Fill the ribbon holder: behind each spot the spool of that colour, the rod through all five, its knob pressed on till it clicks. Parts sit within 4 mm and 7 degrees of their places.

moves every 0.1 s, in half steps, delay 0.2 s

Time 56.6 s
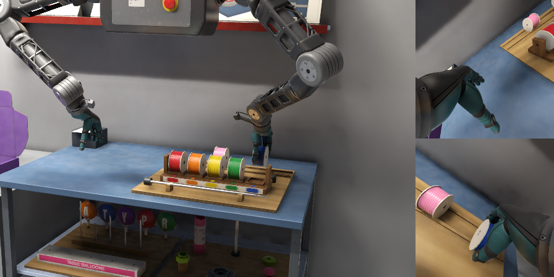C513 R551618682499600500529500596074t516503625i521592625m504592625r487592621e579525584 L404605656500600500470500405096t515512623i521394624m504394625r487393622e333497659

R481498404e494454447
R481498404t499517499i500489500r501497500e493454450
R485498407
R486498420
R488498437e498468479
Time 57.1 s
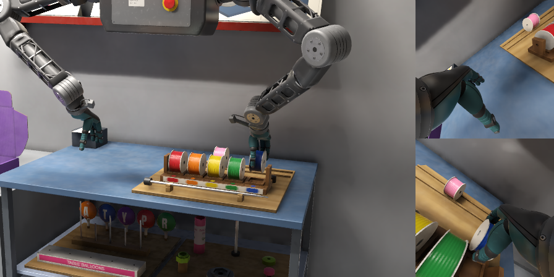C513 R545616654499600500530500595074t516503625i521591625m504592625r487592621e579512570 L404606656500600500470500405096t515512623i521394624m504394625r487393622e333497659

R494498465
hold
hold
hold
R499508503499498498500
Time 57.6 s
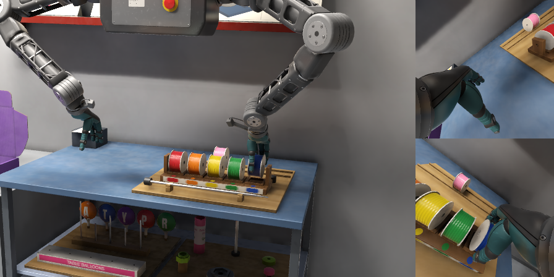C513 R543615640499600500530500595074t515502624i521591625m504592625r487592621e578505564 L404605656500600500470500405096t515512623i521394624m504394625r487393622e333497659

R500514504498498496500
R499514503
R500510500499500498500
R502508499
R500510500
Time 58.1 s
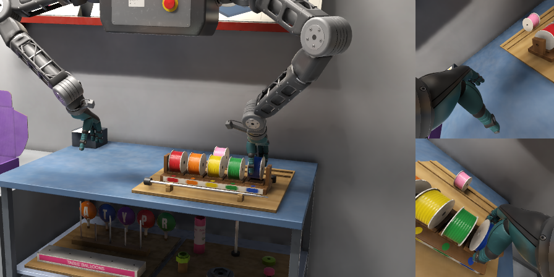C513 R543617641501600499529501596074t515502624i521591625m504592625r487592621e577507564 L404605656500600500470500405096t515512623i521394624m504394625r487393622e333497659

R500510500
R500508500
R500504500
hold
hold
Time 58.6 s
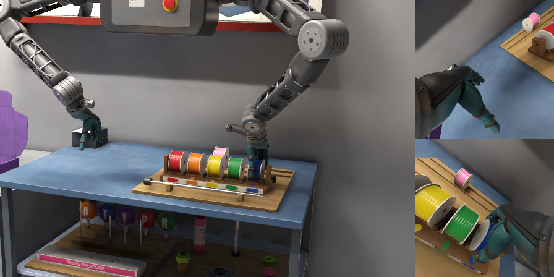C513 R543620641501600499529501596074t515502624i521591625m504592625r487592621e575509564 L404605656500600500470500405096t515512623i521394624m504394625r487393622e333497659

R500500500t500514500i500493500m500497500r500498500
R500502500t500505500i500498500m500499500r500499500
R500500500t500499500i500501500m500501500r500501500
R500498500t500497500i500503500m500503500r500503500
R500496500t500495500i500505500m500505500r500505500
R500490500t500486498i500514498m500514500r500511500
R502468499t500489499i500512499m500512500e528476511
R504446500i500507499r500507500e556458528
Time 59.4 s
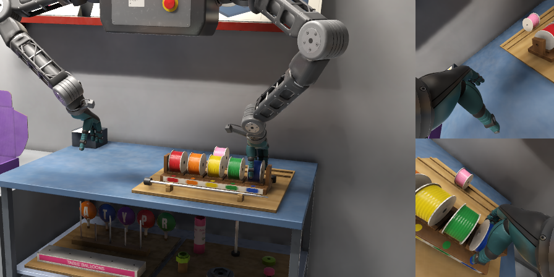C513 R543620641501600499529501596082t515498624i521595625m504595625r487595621e575509564 L404605656500600500470500405096t515512623i521394624m504394625r487393622e333497659

R504436500r500504500e572450545
R502440499e570452550
R502464499e542470535
R500488500
hold
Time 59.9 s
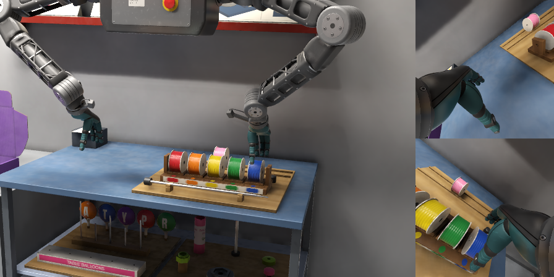C513 R544608640501600499529500596096t515487623i521606624m503607625r487606622e589499572 L404606656500600500470500405096t515512623i521394624m504394625r487393622e333497659

hold
hold
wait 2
Ri501500500m501500500r500492501
Ri502500500m502500500r501463497
Rr502438471
